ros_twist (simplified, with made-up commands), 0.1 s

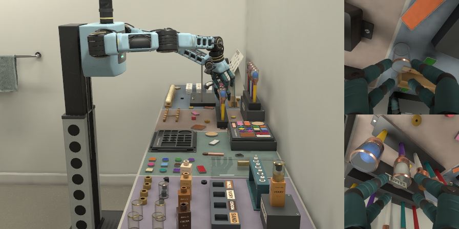R 607 90 1013, 27 21 -94, -61 80 1, 39, tips 19 -27 131, 19 27 132, -19 26 131, -19 -26 131. L 621 368 875, 32 13 -94, -38 93 0, 28, tips 18 22 131, 19 -22 131, -19 -19 130, -19 19 130. Base. Camera 487 -1909 1424, -7 96 -27, 100 7 -2

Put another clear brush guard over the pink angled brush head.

right_twist: {linear: {x: -0.055, y: -0.106, z: 0.117}, angular: {x: 0.08, y: -0.08, z: -0.20}}
right_gripper: {position: 0.038}
right_thumb: {thumb_x: 0.000, thumb_y: 0.000, thumb_z: 0.000}
right_index: {index_x: 0.000, index_y: 0.000, index_z: 0.000}
right_middle: {middle_x: 0.000, middle_y: 0.000, middle_z: 0.000}
right_ring: {ring_x: 0.000, ring_y: 0.000, ring_z: 0.000}
left_twist: {linear: {x: -0.041, y: -0.011, z: 0.168}, angular: {x: 0.00, y: 0.01, z: -0.20}}
left_gripper: {position: 0.013}
left_thumb: {thumb_x: 0.000, thumb_y: 0.013, thumb_z: -0.005}
left_index: {index_x: 0.000, index_y: 0.000, index_z: 0.000}
left_middle: {middle_x: 0.000, middle_y: 0.000, middle_z: 0.000}
left_ring: {ring_x: 0.000, ring_y: 0.000, ring_z: 0.000}
cmd_vel: {linear: {x: 0.000, y: 0.000}, angular: {z: 0.00}}
